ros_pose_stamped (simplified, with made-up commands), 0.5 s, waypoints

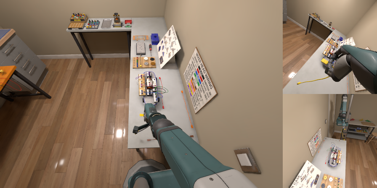R 0 456 357, -18 8 -98, 16 99 5, 0, tips 18 41 106, 19 52 107, 7 45 63. Base. Head 82 58. Camera -50 241 931, 7 52 -85, 99 -14 0
pose: {position: {x: 0.0005, y: 0.4556, z: 0.3570}, orientation: {x: -0.078, y: -0.992, z: -0.032, w: 0.095}}
gripper: {position: 0.0000}
thumb: {thumb_x: 0.0181, thumb_y: 0.0411, thumb_z: 0.1062}
index: {index_x: 0.0191, index_y: 0.0523, index_z: 0.1074}
middle: {middle_x: 0.0068, middle_y: 0.0450, middle_z: 0.0627}
base: {forward: 0.0000, left: 0.0000, turn_left: 0.000}
head: {pan: 1.432, tilt: 1.014}

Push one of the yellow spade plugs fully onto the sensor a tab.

pose: {position: {x: -0.0095, y: 0.5241, z: 0.4649}, orientation: {x: 0.052, y: -0.996, z: -0.076, w: 0.003}}
thumb: {thumb_x: 0.0201, thumb_y: 0.0539, thumb_z: 0.0983}
index: {index_x: 0.0222, index_y: 0.0393, index_z: 0.0996}
middle: {middle_x: 0.0068, middle_y: 0.0458, middle_z: 0.0619}
base: {forward: 0.0000, left: 0.0000, turn_left: 0.001}
